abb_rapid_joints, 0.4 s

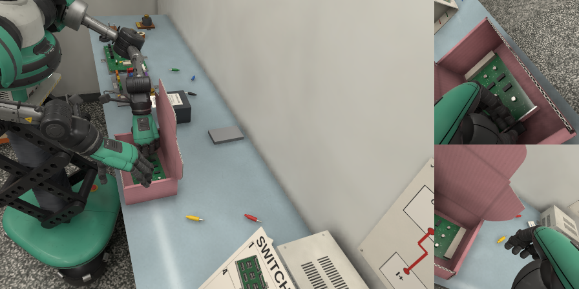R joints 28 119 -33 123 106 -31 4, 426 -385 173, -1 0 -100, 97 25 -1, 79, tips 15 0 124, 21 94 126, 4 94 125, -12 94 122, -28 95 107. L joints 69 8 -78 89 59 -73 7, 409 -143 31, -8 21 -97, -32 92 23, 7, tips 15 -35 124, 19 -56 125, 4 -57 125, -12 -56 120, -28 -55 109. Torso joints 239. Base. Camera 589 -874 742, 7 74 -67, 99 0 11
T_ROB_R: MoveAbsJ [27.9,118.7,-33.2,123.3,105.7,-31.2,3.7], vmax, fine, tool0;
T_ROB_R: g_MoveTo 79.0;
T_ROB_R: Set_thumb [15.0,-0.3,124.4];
T_ROB_R: Set_index [21.0,93.8,125.7];
T_ROB_R: Set_middle [4.0,93.7,125.3];
T_ROB_R: Set_ring [-12.5,94.2,121.6];
T_ROB_R: Set_little [-28.1,95.5,106.8];
T_ROB_L: MoveAbsJ [68.8,7.6,-78.2,89.4,58.9,-72.6,6.8], vmax, fine, tool0;
T_ROB_L: g_MoveTo 6.6;
T_ROB_L: Set_thumb [14.5,-34.7,123.7];
T_ROB_L: Set_index [19.2,-55.7,125.3];
T_ROB_L: Set_middle [4.3,-56.9,124.6];
T_ROB_L: Set_ring [-11.8,-55.7,120.4];
T_ROB_L: Set_little [-27.9,-54.5,109.2];
Set_torso [239.5];
Set_base [0.0,0.0,0.0];

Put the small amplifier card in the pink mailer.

T_ROB_R: MoveAbsJ [27.8,118.5,-33.0,123.1,105.7,-31.3,3.6], vmax, fine, tool0;
T_ROB_R: g_MoveTo 79.4;
T_ROB_R: Set_thumb [15.1,0.1,124.2];
T_ROB_R: Set_index [21.0,94.0,125.6];
T_ROB_R: Set_middle [4.0,93.8,125.3];
T_ROB_R: Set_ring [-12.6,94.7,121.6];
T_ROB_R: Set_little [-28.1,95.3,106.2];
T_ROB_L: MoveAbsJ [69.1,5.9,-79.0,86.9,59.2,-74.1,6.4], vmax, fine, tool0;
T_ROB_L: g_MoveTo 0.5;
T_ROB_L: Set_thumb [17.2,-56.7,115.7];
T_ROB_L: Set_index [20.1,-40.0,119.8];
T_ROB_L: Set_middle [4.4,-51.4,122.6];
T_ROB_L: Set_ring [-11.7,-54.5,120.2];
T_ROB_L: Set_little [-27.9,-52.5,109.2];
